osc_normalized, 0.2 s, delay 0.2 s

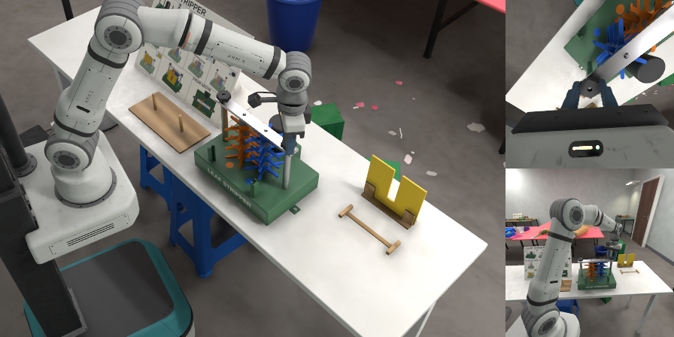R 518 -280 229, 0 1 -100, 38 92 1, 35. Base. Camera -46 -1087 1252, 33 57 -75, 87 -49 1

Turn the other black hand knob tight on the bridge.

[-0.002, -0.003, -0.004, 0.007, -0.011, -0.690, 0.55, 0.000, 0.000, 0.000]
